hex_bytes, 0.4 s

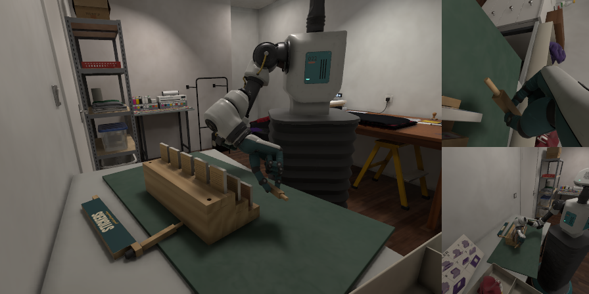R 121 267 530, 15 82 -56, 96 2 29, 2, tips 15 35 124, 16 59 125, 6 45 63, -10 43 56, -22 41 51. Base. Camera 387, -1 29 96, 100 4 0

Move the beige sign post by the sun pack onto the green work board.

94EA75A8A79E8827B7FFF800800800800800800800800800800800800800800800800800800
